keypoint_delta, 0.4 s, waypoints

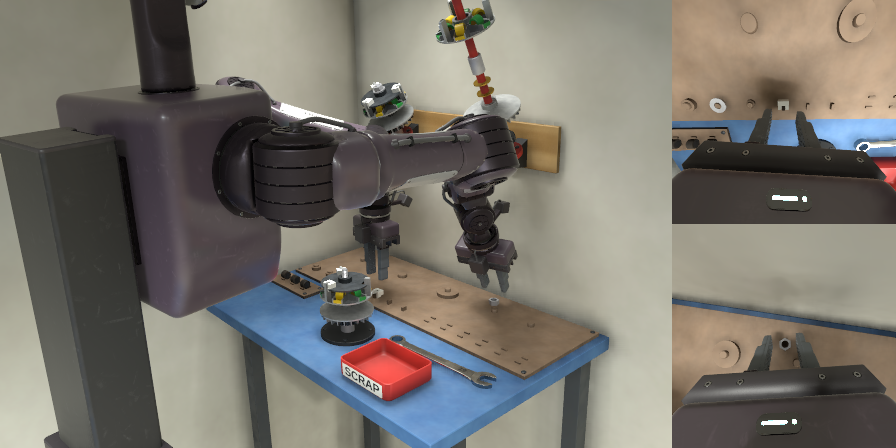R 304 567 1278, 29 88 37, 78 0 -62, 33. L 61 552 1339, 0 100 0, 53 0 -85, 34. Base. Camera 1472, -2 31 95, 100 5 0

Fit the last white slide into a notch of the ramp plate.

R500500500 L500511502506500504498499498 B500500500
